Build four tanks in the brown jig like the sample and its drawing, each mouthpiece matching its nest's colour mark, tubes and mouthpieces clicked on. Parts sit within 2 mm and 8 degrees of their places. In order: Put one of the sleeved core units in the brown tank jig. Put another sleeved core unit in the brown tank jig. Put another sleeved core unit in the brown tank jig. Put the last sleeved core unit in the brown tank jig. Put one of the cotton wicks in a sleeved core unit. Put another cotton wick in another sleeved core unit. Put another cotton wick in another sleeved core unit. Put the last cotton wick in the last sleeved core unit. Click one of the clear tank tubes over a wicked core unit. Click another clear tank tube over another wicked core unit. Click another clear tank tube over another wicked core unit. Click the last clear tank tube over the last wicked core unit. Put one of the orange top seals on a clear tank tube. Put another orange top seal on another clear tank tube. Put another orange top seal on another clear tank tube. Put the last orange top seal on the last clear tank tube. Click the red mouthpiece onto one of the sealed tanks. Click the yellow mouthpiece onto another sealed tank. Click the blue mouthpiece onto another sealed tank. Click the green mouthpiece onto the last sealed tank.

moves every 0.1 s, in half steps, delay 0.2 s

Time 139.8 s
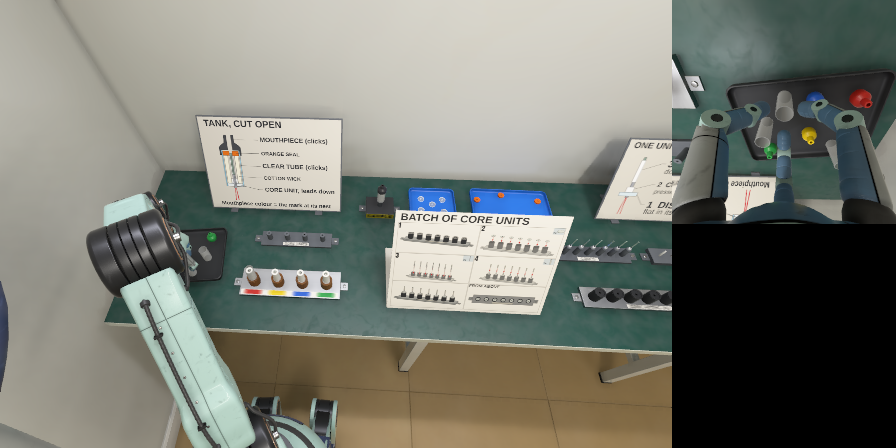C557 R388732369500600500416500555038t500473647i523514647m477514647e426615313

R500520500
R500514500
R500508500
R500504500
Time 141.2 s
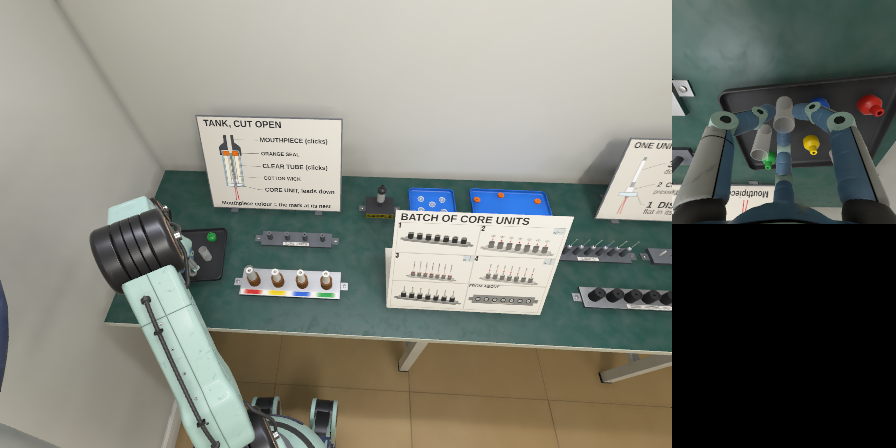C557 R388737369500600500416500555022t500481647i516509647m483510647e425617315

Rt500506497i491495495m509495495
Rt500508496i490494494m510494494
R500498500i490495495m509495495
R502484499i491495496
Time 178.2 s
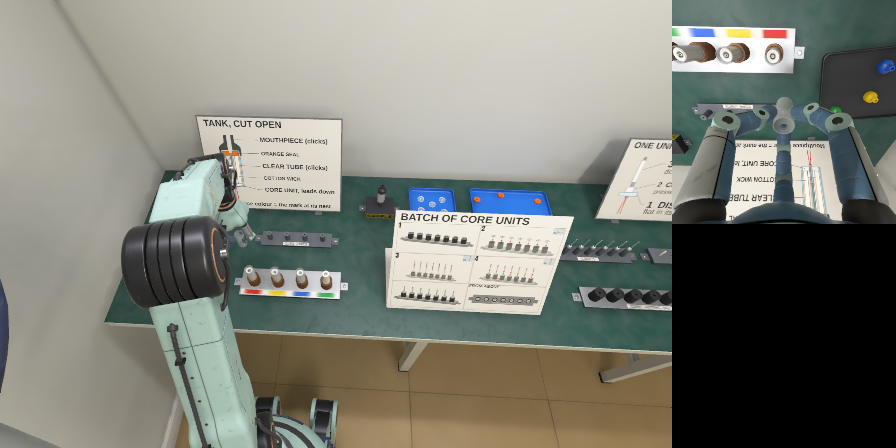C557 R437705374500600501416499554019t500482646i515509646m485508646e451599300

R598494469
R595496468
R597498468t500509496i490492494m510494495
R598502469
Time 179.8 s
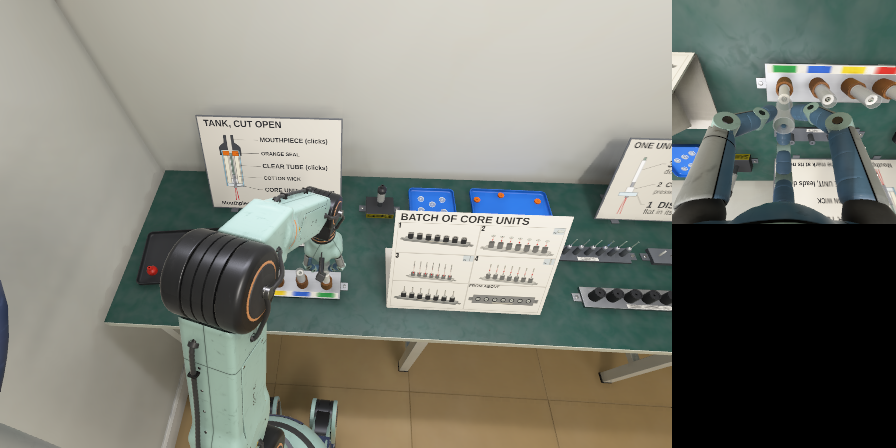C557 R488713357500600500416500554019t500482646i515509646m485508646e465596294

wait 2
R500504500497500499500
R500510500497500497500
R500512500
R500512500499500498500
R500512500
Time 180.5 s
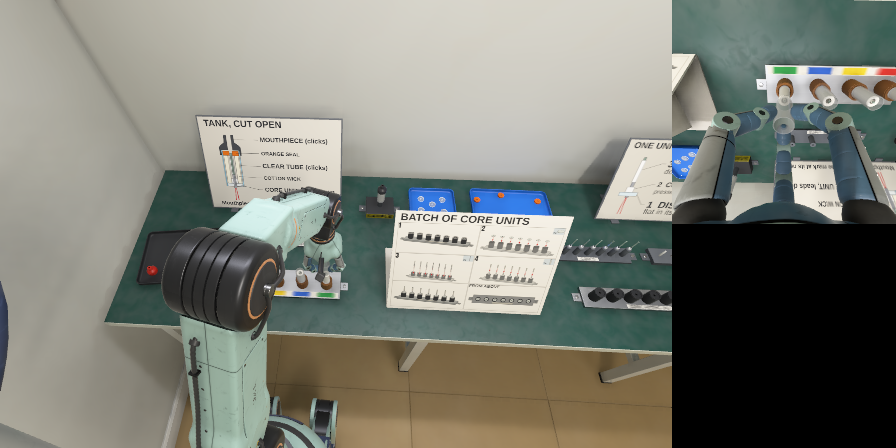C557 R488714357501600499416501554019t500482646i515509646m485508646e465596295

R500514500
R500514500
R500510500
hold
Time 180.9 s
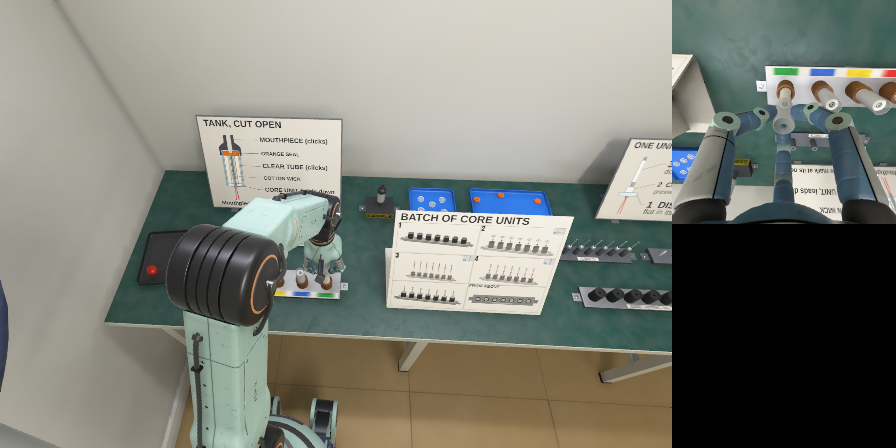C557 R489717357502600499416502554019t500482646i515509646m485508646e466597297

hold
R500500500
Ri489493495m509494496
hold
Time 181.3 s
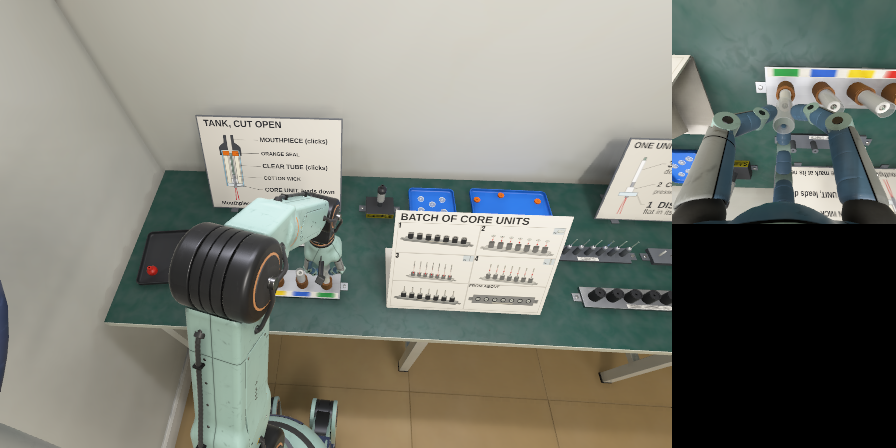C557 R489718357502600499416502554019t500482646i515509646m485508646e466597297

hold
hold
hold
R500506500
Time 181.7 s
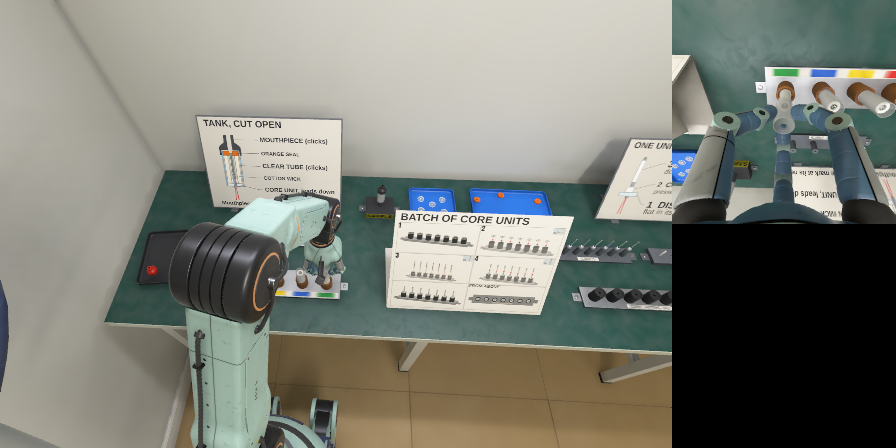C557 R489718357502600499416502554019t500482646i515509647m485508647e466597297

R500514500
R500522500
R498526501
R498528501
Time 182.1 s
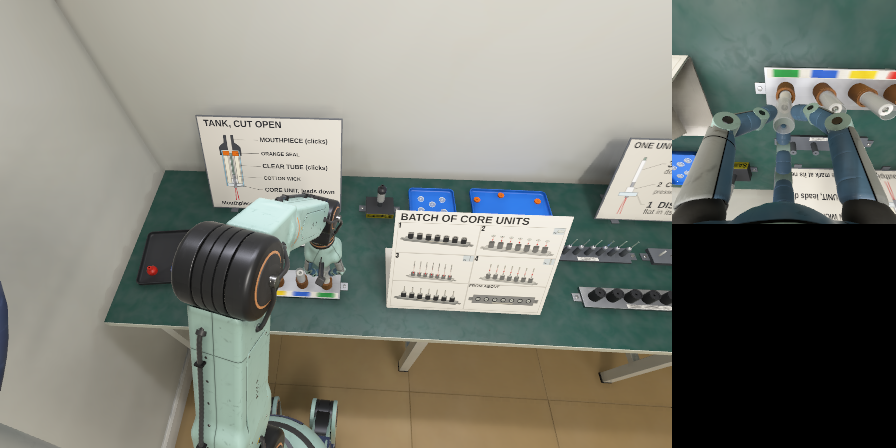C557 R489721357502600499416502554019t500482646i515509647m485508647e466598299

R500524500
R501520497
R500514500
R500510500
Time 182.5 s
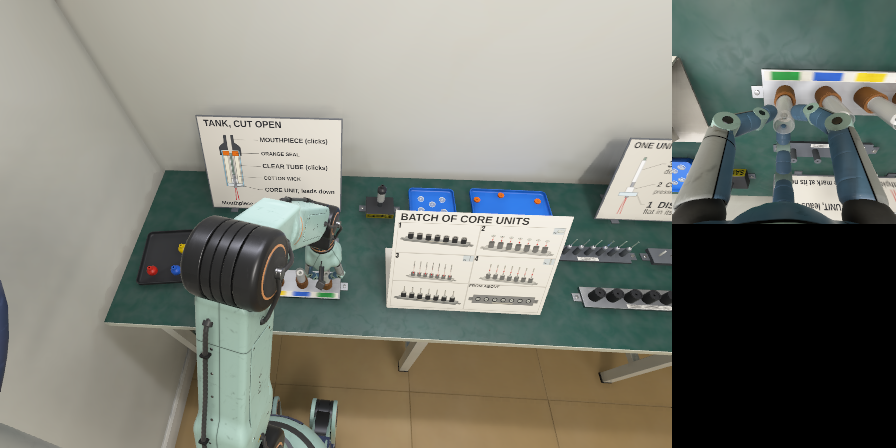C557 R488726357502600499416502554019t500482646i515509647m485508647e467600302

R500506500
R500506500
hold
hold
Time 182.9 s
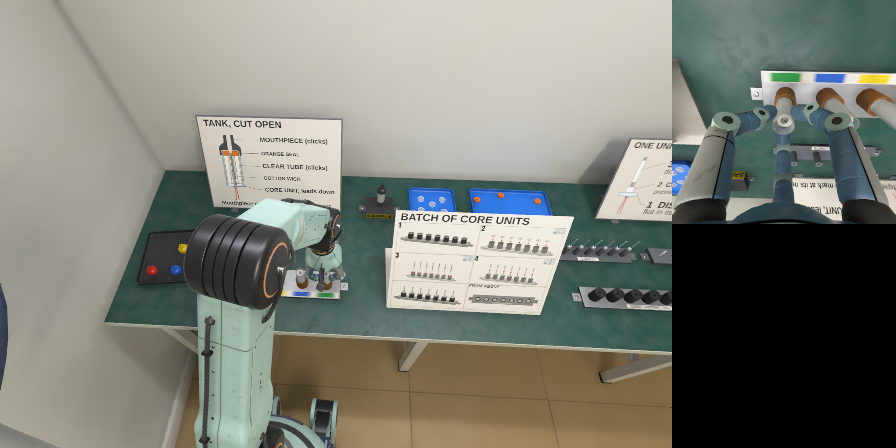C557 R489727357502600499416502554019t500482646i515509647m485508647e467601303

Rt500513494i486491493m513493494
Rt500521488i477485484m523487485
R500510500t500527483i469481476m530483477
R500514500i469481475m530483477
R500514500
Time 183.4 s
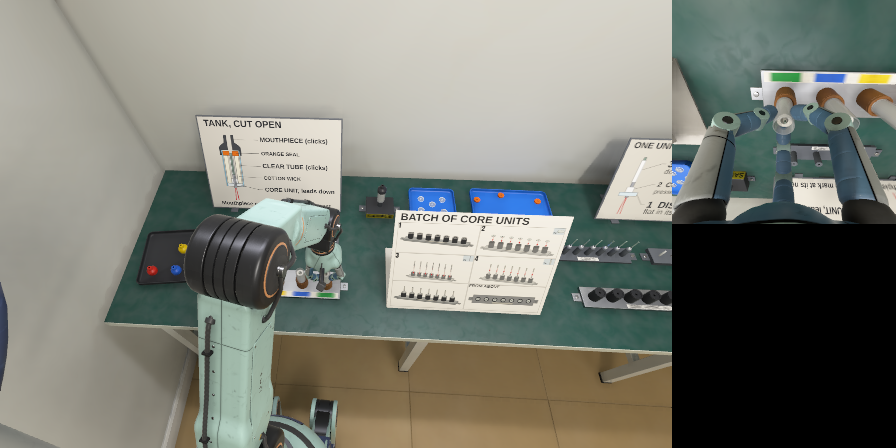C557 R489728357502600499416502554017t500483646i515508646m486507646e468601303

R498516501
R498516501i470481477m529484479
R498516501t500526485i469482476m531483476
hold
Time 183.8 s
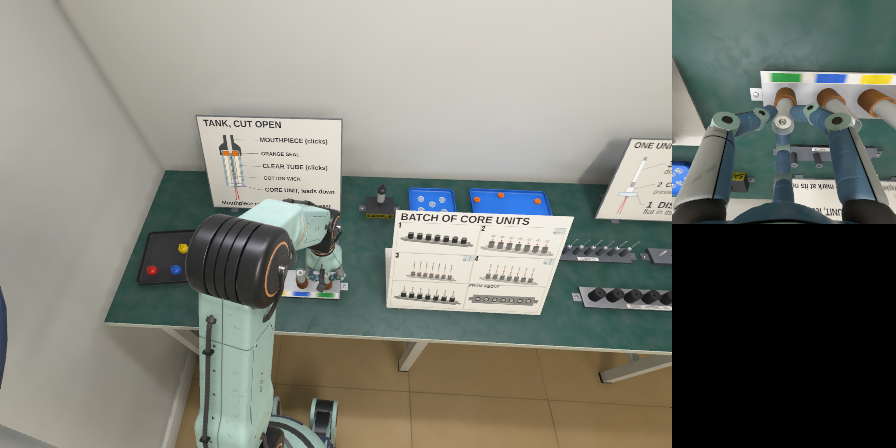C557 R488729358502600499416502554017t500483646i514509645m486507645e468602304

R501508497
R501504497
R501500497
R499494498
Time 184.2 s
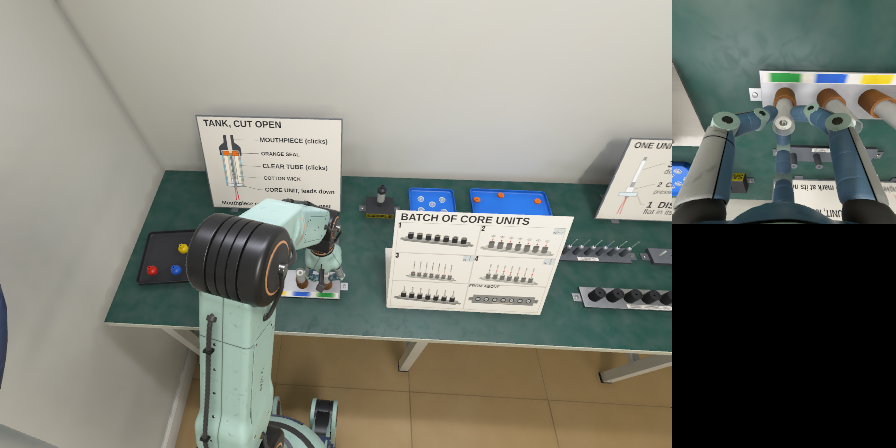C557 R488729358502600499416502554017t500483646i514509646m486507645e468601304

R500488500
R500488500
R500492500
R500496500
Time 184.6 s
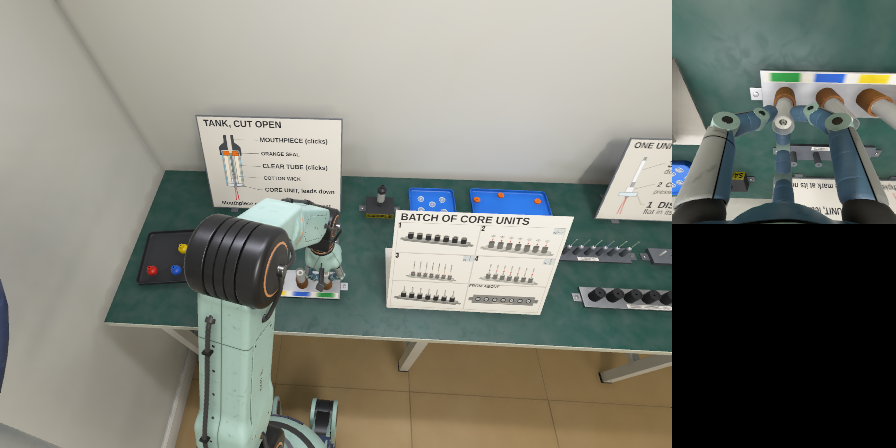C557 R488727357502600499416502554017t500483646i514509646m486507645e467601302

hold
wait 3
R500506500
R500510500
R500512500
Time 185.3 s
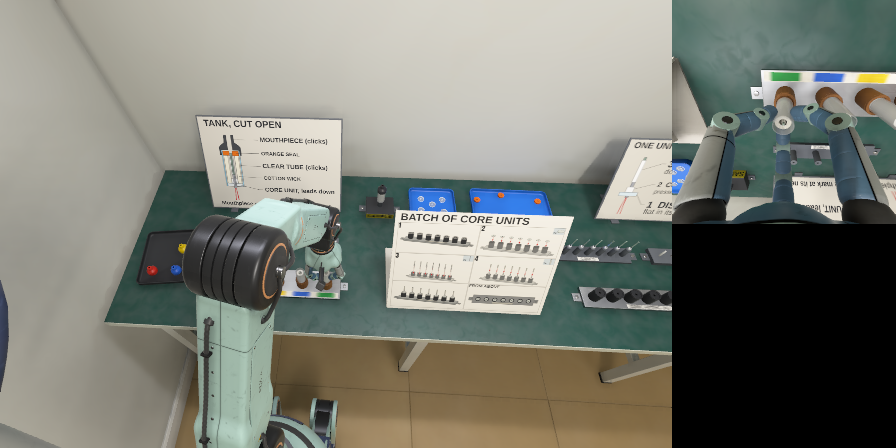C557 R488726357502600499416502554017t500483646i514509646m486507645e467601302

R500510500
Ri469480476m531484476
hold
hold
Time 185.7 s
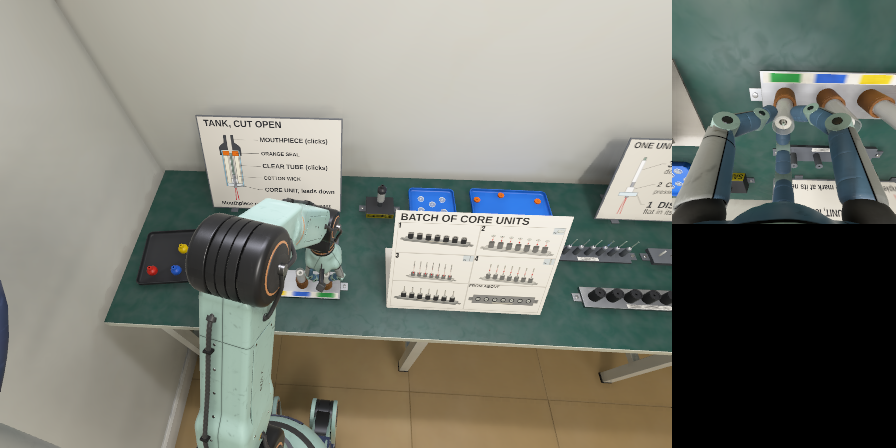C557 R488729358502600499416502554017t500483646i514509646m486507645e468601303

hold
Rt500514494i482489490m517491490
Rt500499500i499500500m500499500
Rt500498500i501501500m498501500
Rt500496500i503502500m497502500
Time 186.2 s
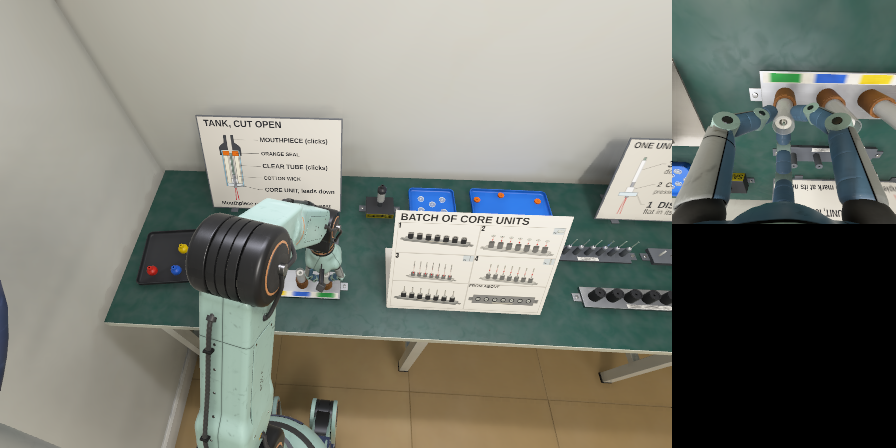C557 R488728357502600499416502554018t500483646i515509646m486507646e468601303

Rt500493500i506503500m494504500
Rt500493500i507503500m493505500
Rt500496500i505502500m495503500
Rt500499500i502501500
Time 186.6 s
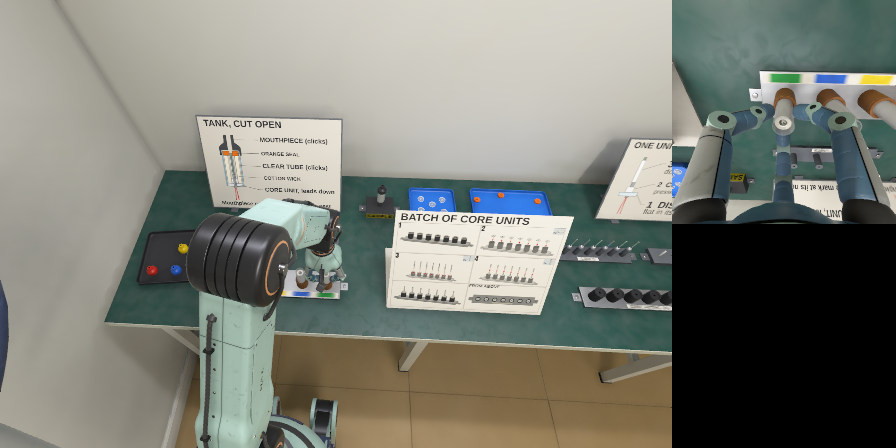C557 R488729357502600499416502554029t500476646i519512647m481510646e468601303

R500492500
R500476500
R500458500
R500444500
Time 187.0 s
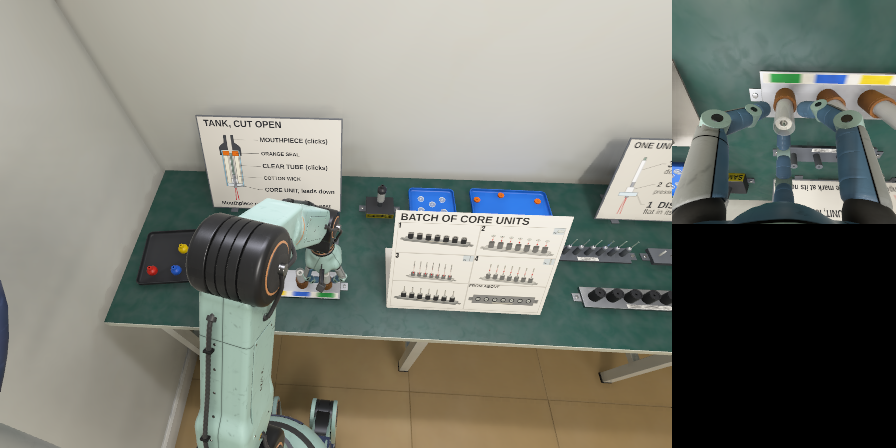C557 R488727357502600499416502554036t500474646i522513647m477513646e467600302

R500444500
R500454500
R500470500
hold
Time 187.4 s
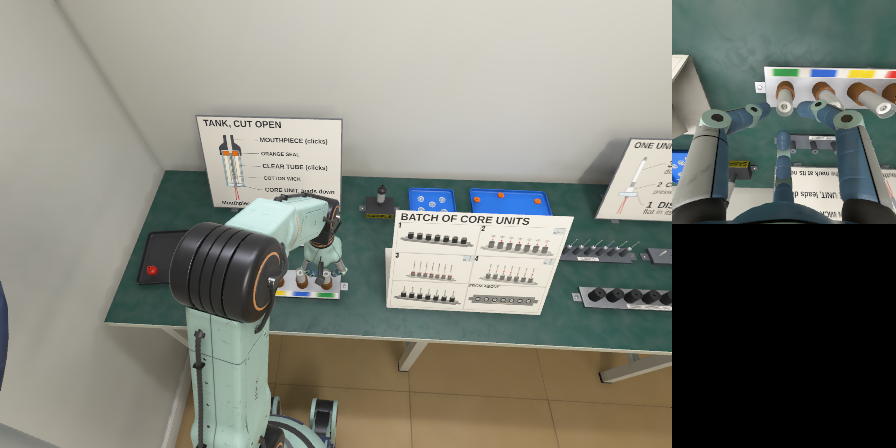C557 R488716357502600499416502554036t500474646i522513647m477513646e465596295

hold
hold
Rt500497501i502501501m498502501
Rt500484505i514508504m486508505
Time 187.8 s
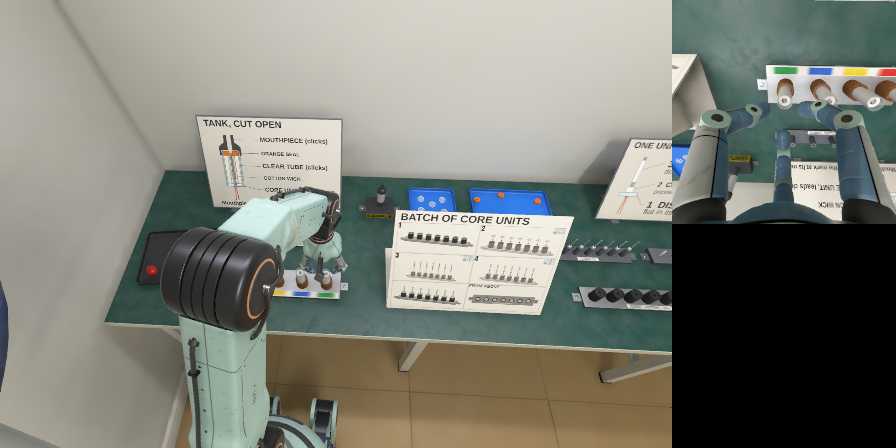C557 R488713357502600499416502554036t500474646i522513647m477513646e465596295

Rt500464505i531518504m469518505
Rt500456500i541524500m459524500
Rt500463496i535520496m466520496
Rt500479495m480512495
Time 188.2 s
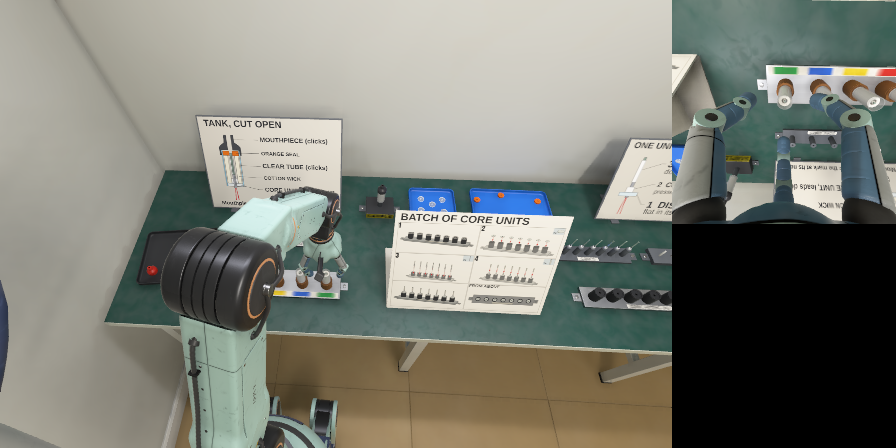C557 R488713357502600499416502554103t500439652i551529652m449529652e465596295

Rt500491497
hold
hold
hold
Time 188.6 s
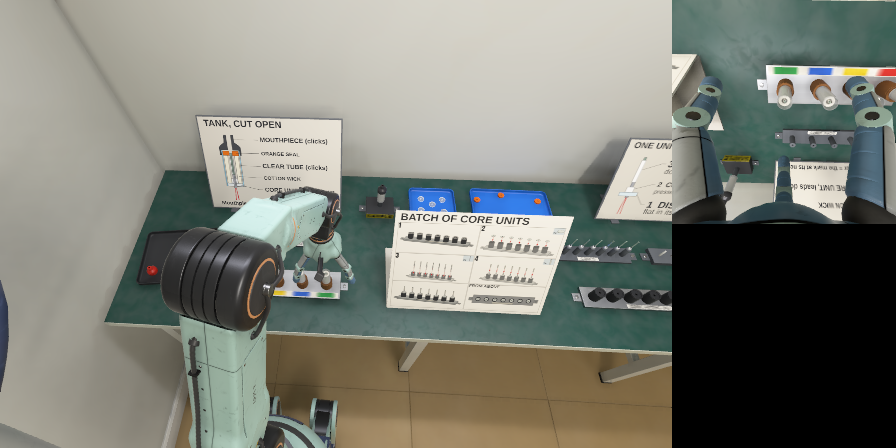C557 R488713357502600499416502554142t500418647i571541647m429541647e465596295

R494478502t500513500i490494500m510494500
R489452504500498500500t500513500
R482428505501496502500t500511499i491495499m509495499
R479410508501496502500t500506500i492496499m508495499
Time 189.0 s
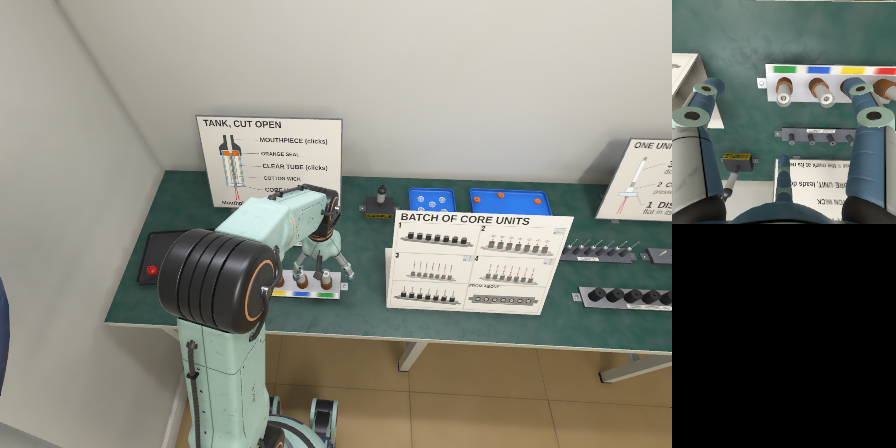C557 R487708358502600499416502554128t500429647i563536648m437536648e464594292

R478402509501496502500t500505500i491495499m509495499
R476398509501496502500t500505500i490494500m510494500
R475400507501496502500t500506500i490494500m511494500
R477406507500496500500t500507500i489494500m511494500
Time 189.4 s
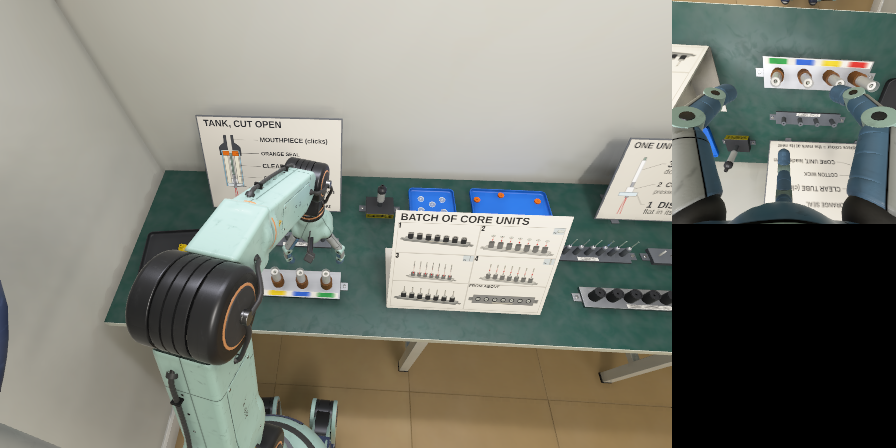C557 R482687359501600500414500551107t500436647i552530646m448530646e460590283

R483426506498496501500t500508500i490494500m510494500
R489448504t500508500i490494497m510494496
R495474504t500508500i490494492m510494492
Rt500508500i488493487m512493487
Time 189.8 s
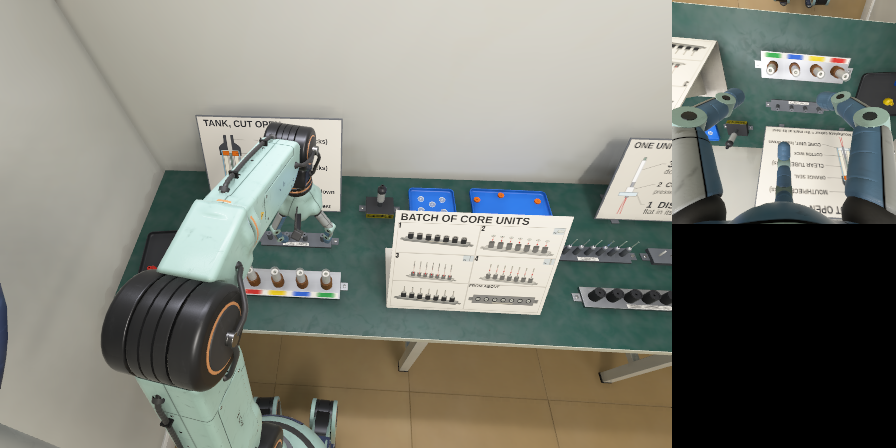C557 R478671360500600500413500549081t500446647i540523646m461522646e459589278

Rt500510497i490494489m510494490
Rt500512492i490494494m510495494
R500500500t500512489i491495498m509495498
Rt500512489i495497499m505497499
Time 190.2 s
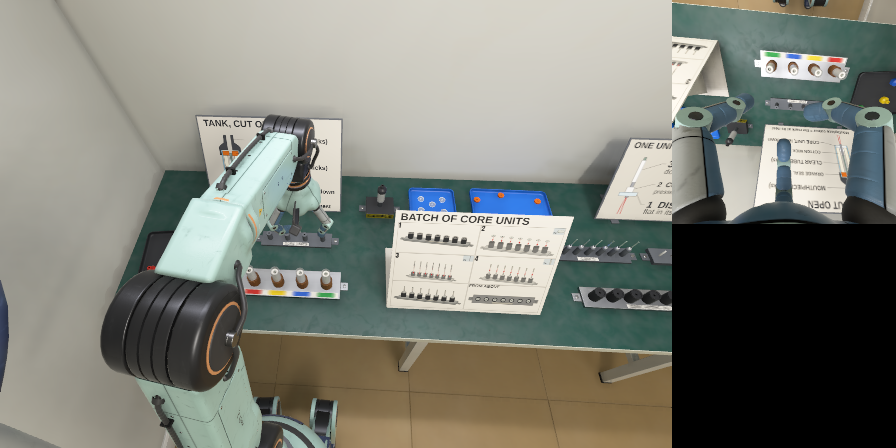C557 R478670361500600500413500549051t500459643i526515633m475515633e459589278

Rt500510494i496498500m504498500
Rt500508497m502499500 B500499500
Rt500506499 B500497500
Rt500505500 B500494500
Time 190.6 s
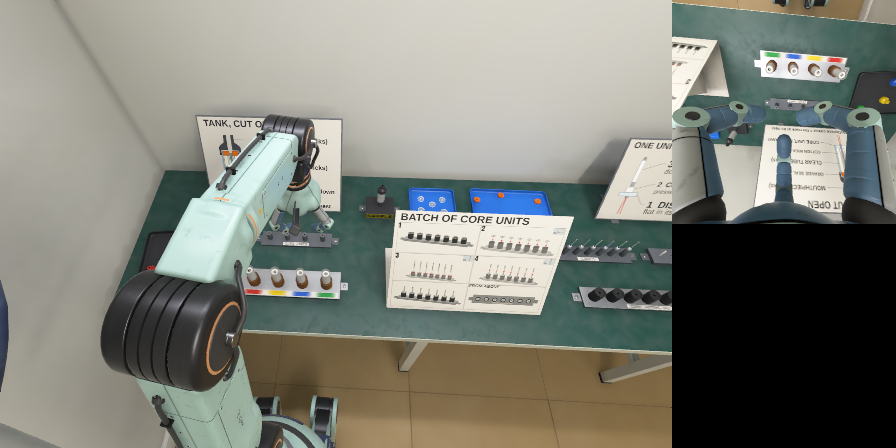C557 R478670361500600500413500549032t500472633i519511633m481511633e459589278

Rt500504500 B500492500
Rt500504499i498499499m502499499 B500490500
Rt500502500i499500500m500499500 B500489500
B500487500
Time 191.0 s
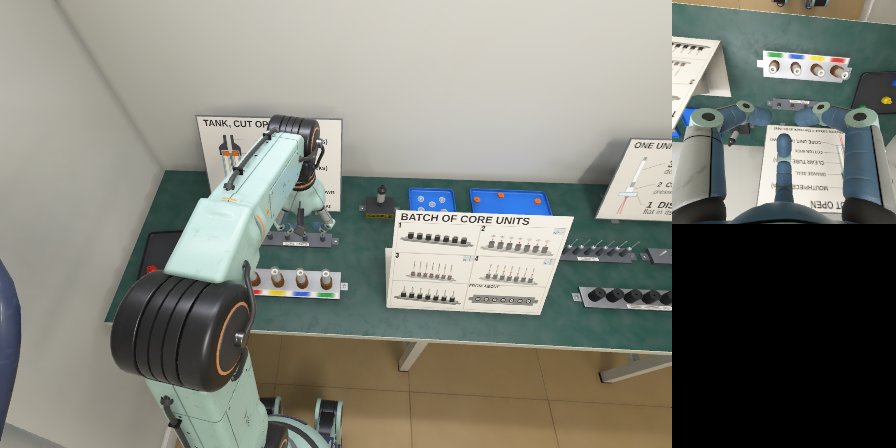C557 R481670361500600500413500549027t500478632i519511633m482511632e462589278

B500485500
Rm500501500 B500483500
B500481500
B500480500
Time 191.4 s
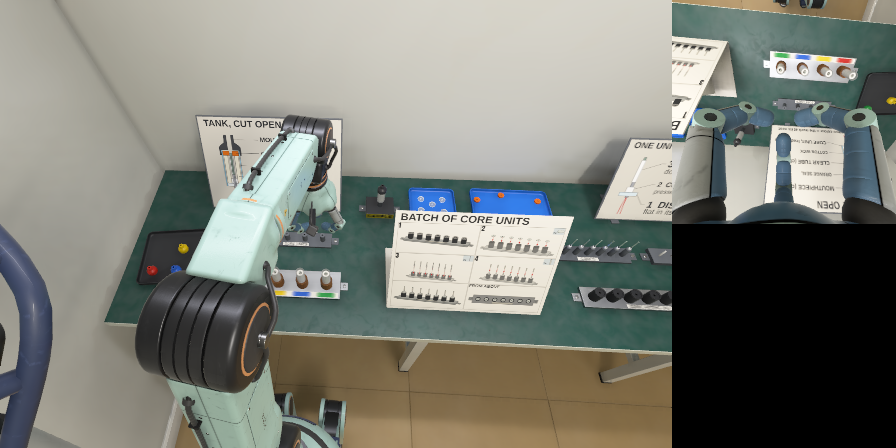C557 R488670360500600500413500549026t500479633i518511633m482510632e469589278

B500479500
B500477500
B500475500
B500473500
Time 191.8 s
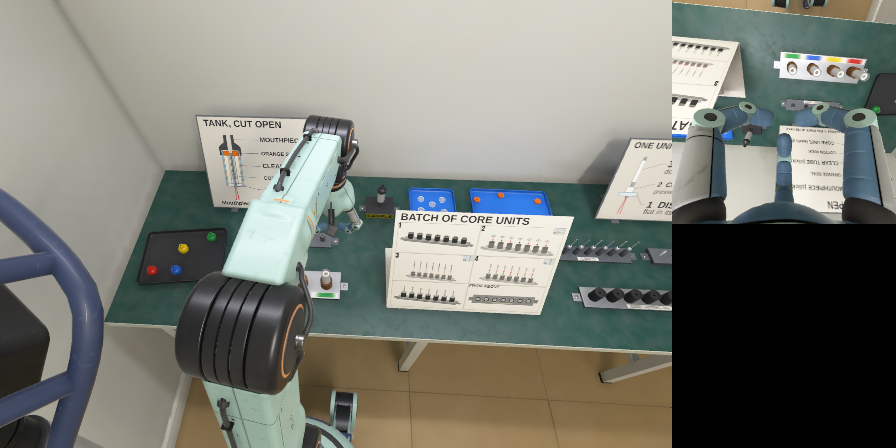C557 R497670360500600500413500549026t500479633i518511633m482511632e478589277

B500471500
B500470501
B500470501
B500468500
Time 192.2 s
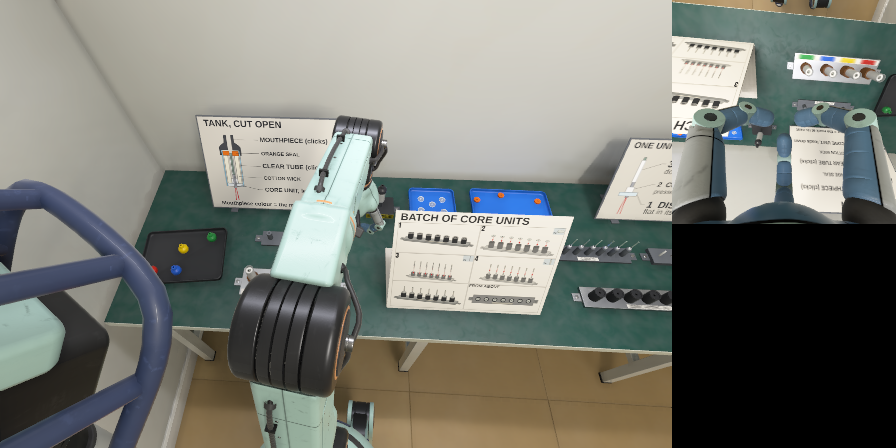C557 R509670359500600500413500549026t500479633i518511633m482511632e490589277

B500467500
B500466500
B500465500
B500464500
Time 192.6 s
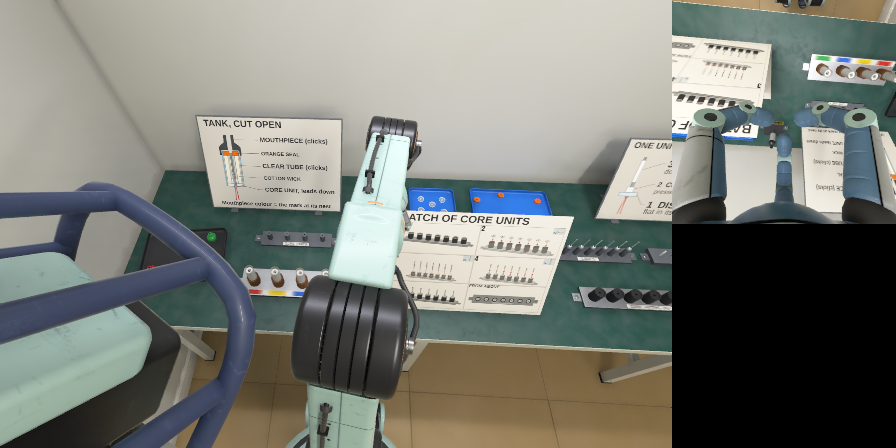C557 R524670359500600500413500549026t500479633i518511633m482511632e505589276

B500463500
B500462500
B500461500
B500461500
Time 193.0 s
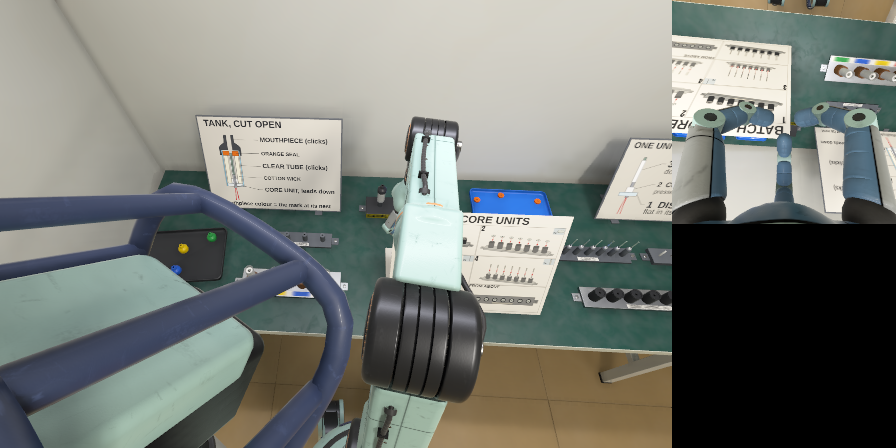C557 R540670358500600500413500549026t500479633i518511633m482511632e521589275

B500461500
B500460500
B500460500
B500460501
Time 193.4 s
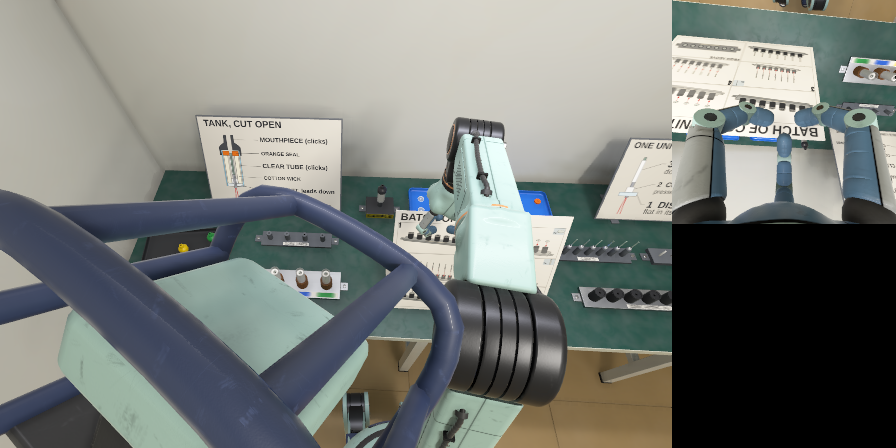C557 R557670357500600500413500549026t500479633i518511633m482511632e538589275

B500460501
B500460500
B500459500
B501460500
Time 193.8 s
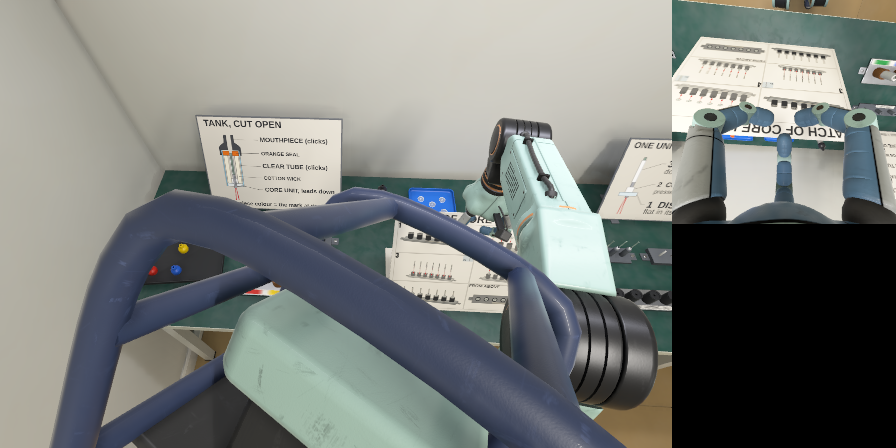C557 R575670357500600500413500548026t500479633i518511633m482511632e556589274

B501460500
B500461500
B500461500
B500461500
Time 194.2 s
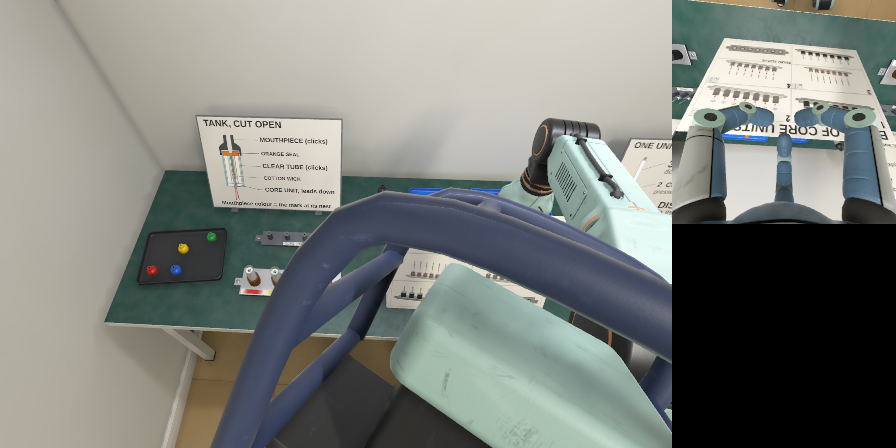C557 R593670356500600500413500548026t500479633i518511633m482511632e574589273

B500462500
B500463500
B500464500
B500465500
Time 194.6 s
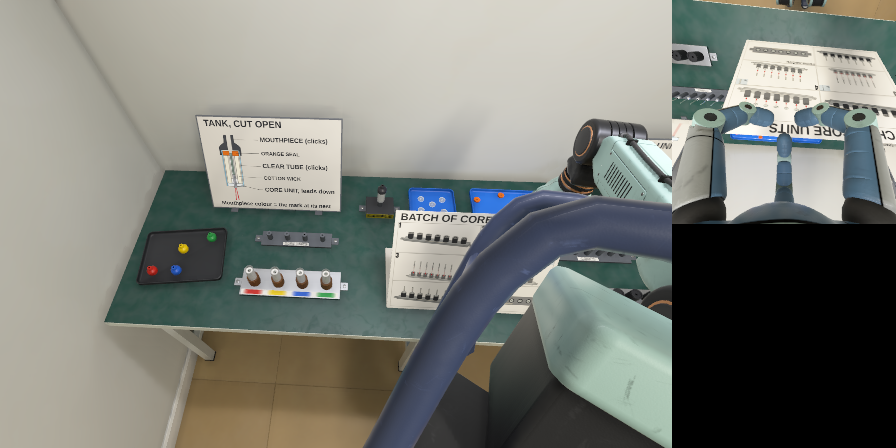C557 R609670355500600500413500548026t500479633i518511633m482511632e590589273

B500466500
B500467501
B500468501
B500469500
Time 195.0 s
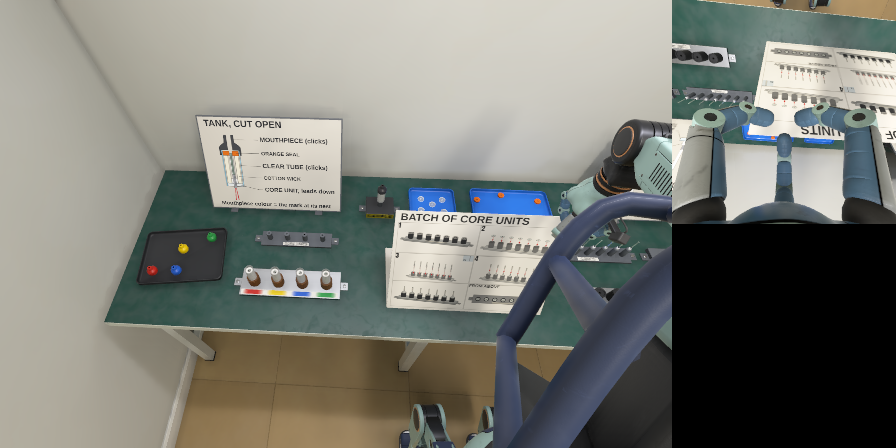C557 R624670355500600500412500548026t500479633i518511633m482511632e606589272

B500470500
B500472500
B500473500
B500475500
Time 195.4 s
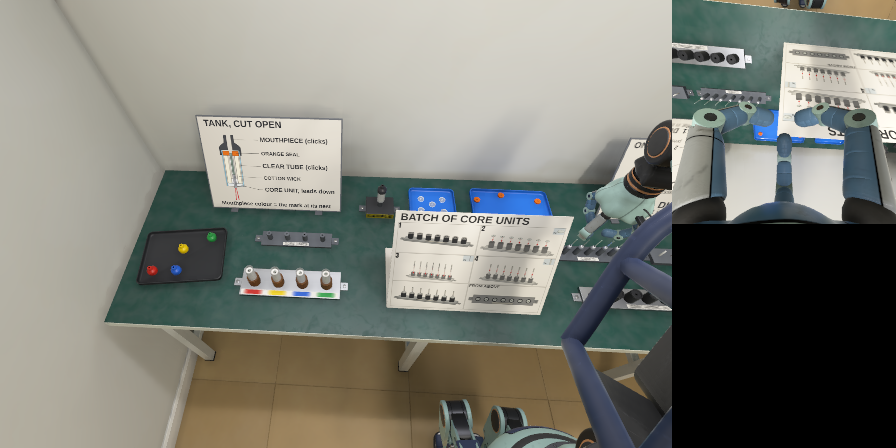C557 R638670354500600500412500548026t500479633i518511633m482511632e619589272

B500476500
B500478500
B500480500
B500482500
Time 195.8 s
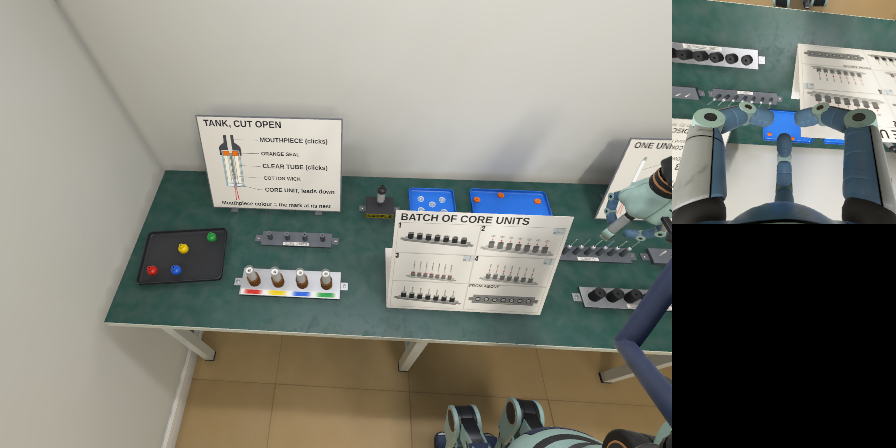C557 R648670354500600500412500548026t500479633i518511633m482511632e629589271

B500483500
B500485500
B500486500
B500488500
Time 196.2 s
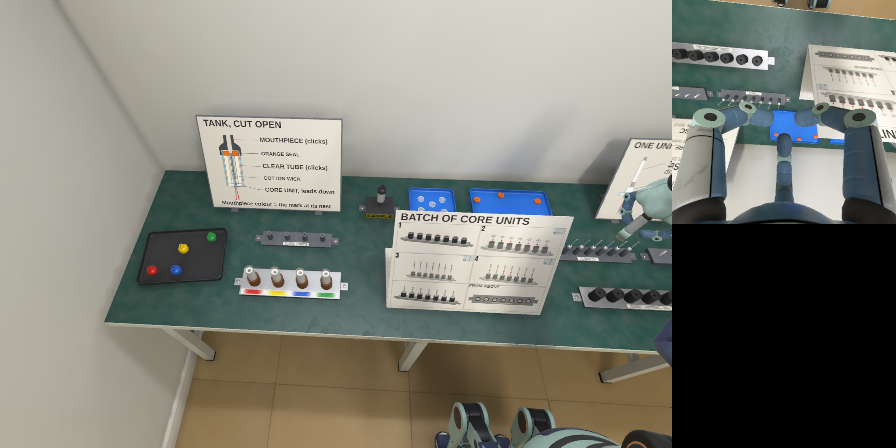C557 R656670354500600500412500548026t500479633i518511633m482511632e637589271

B500491500
B500493500
B500494500
B500496500
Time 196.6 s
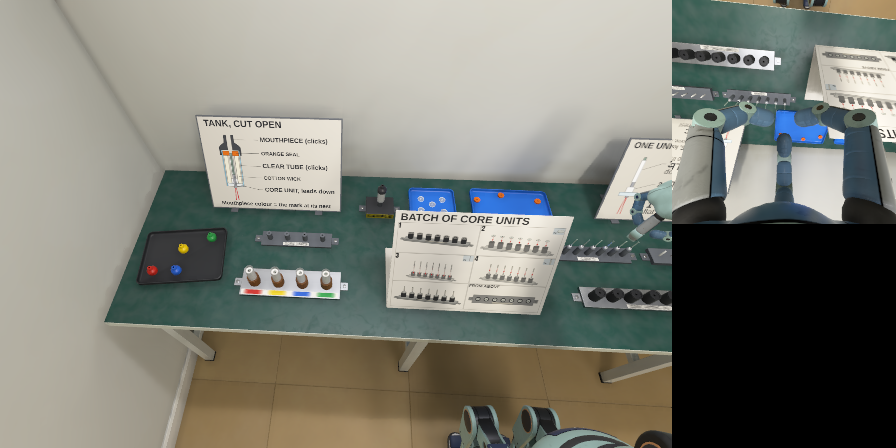C557 R660670353500600500412500548026t500479633i518511633m482511632e641589271

hold
B505500500
B517500500
B532499500
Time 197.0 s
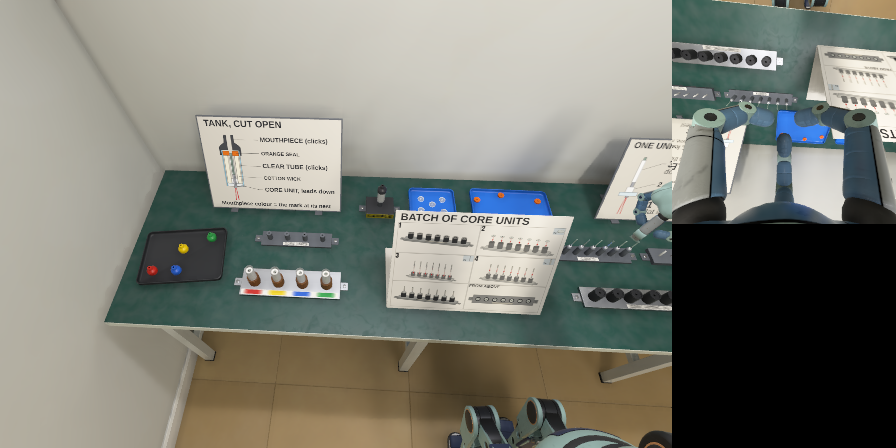C557 R661669353500600500412500548026t500479633i518511633m482511632e642589271

B545499500
B554499501
B558498501
B557498500
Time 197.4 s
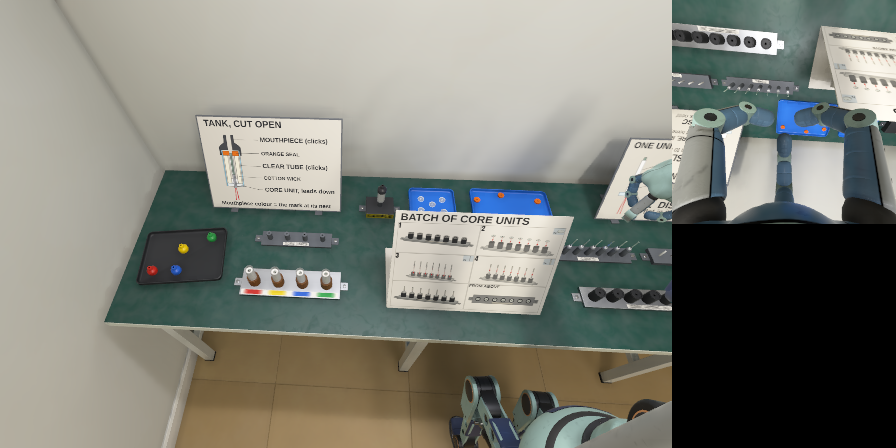C557 R662670372500600500412500548026t500479633i518511633m482511632e643589289

B550499500
B540499500
B528499500
B512500500
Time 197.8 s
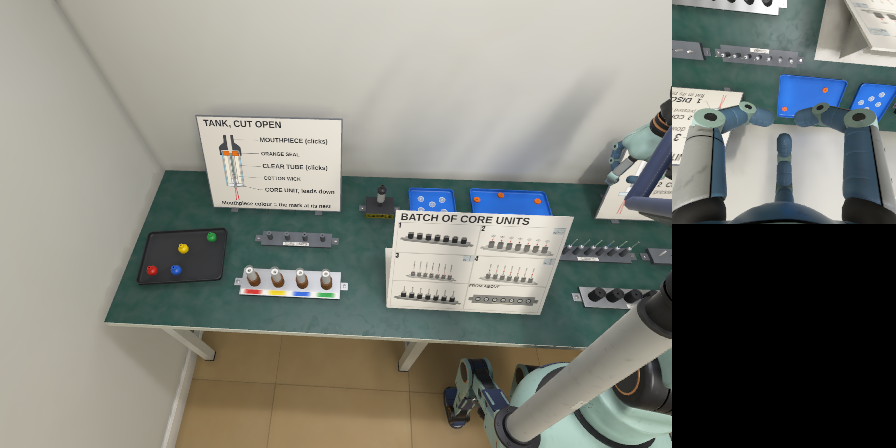C557 R663670395500600499412500548026t500479633i518511633m482511632e645589312

hold
hold
hold
hold
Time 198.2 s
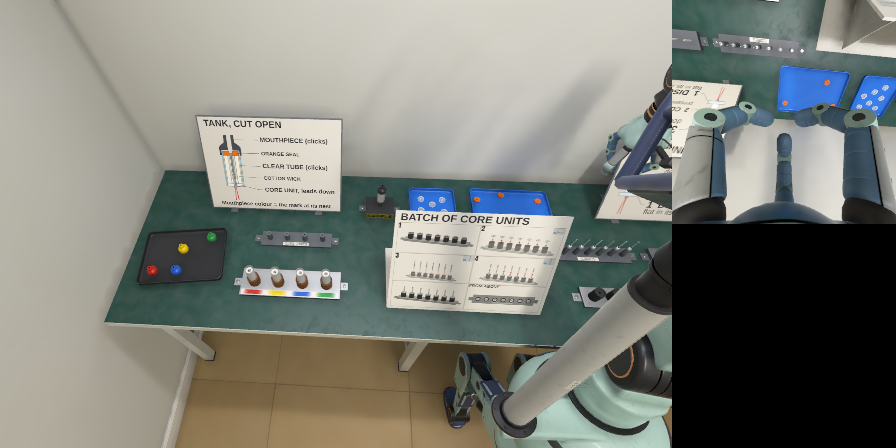C557 R663669397500600500412500548026t500479633i518511633m482511632e645589315

hold
hold
R482512505500498500500
R462528512500496500500
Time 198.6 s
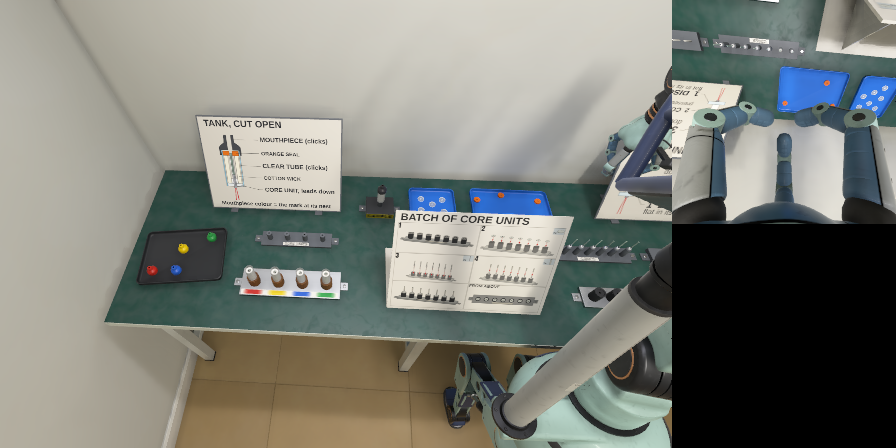C557 R663670397500600500412500548026t500479633i518511633m482511632e645589314

R441546520500494500500
R430560524500492500500
R426570524500490500500
R428576523503490501500
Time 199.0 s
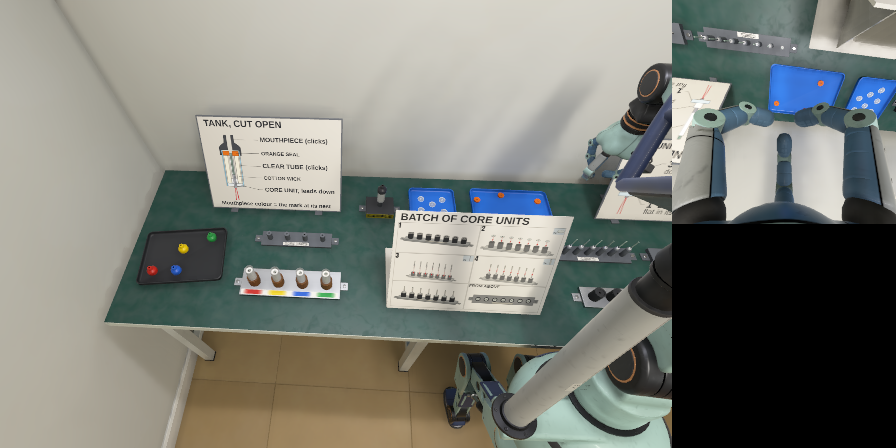C557 R652679401501600499410501544026t500479633i518511633m482511632e644590319

R433582521503490501500
R437586520501490502500
R443590519501490502500
R449592517501490502500
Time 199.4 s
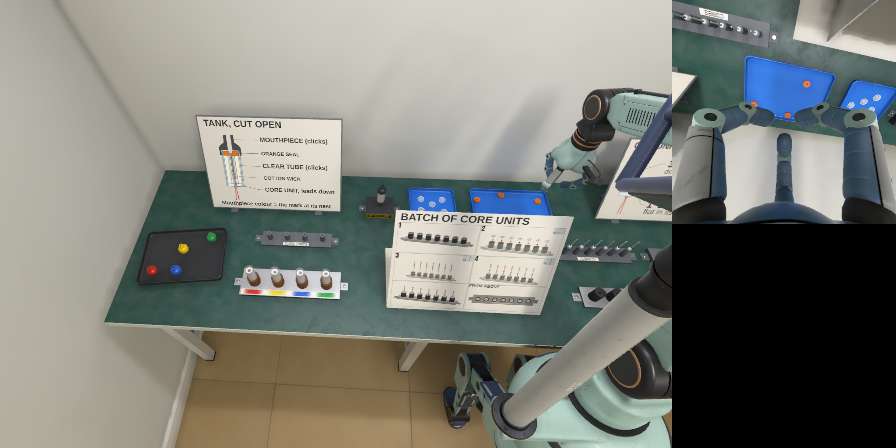C557 R637697406501600499407501537026t500479633i518511633m482511632e641594329

R456596514503490501500
R464600512503490501500
R471604509501490502500
R479604508500490500500
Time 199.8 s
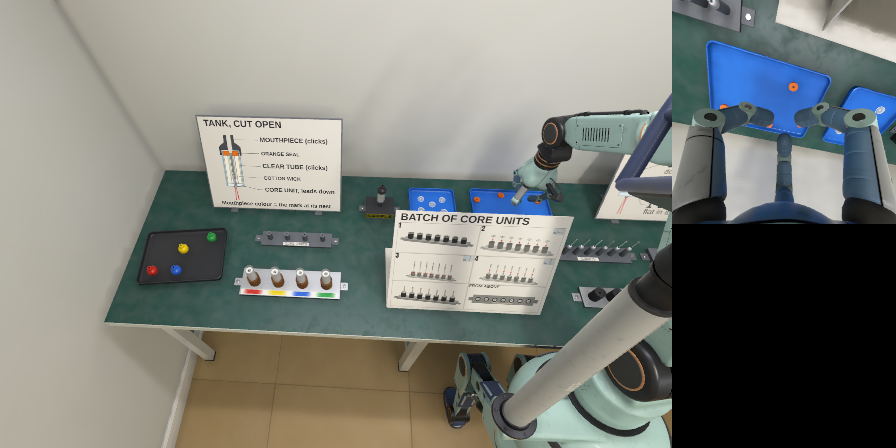C557 R627718409500600500405500530026t500479633i518511633m482511632e637602342

R487592505502492499500
R494572502503494501500
R497548499
R500528500
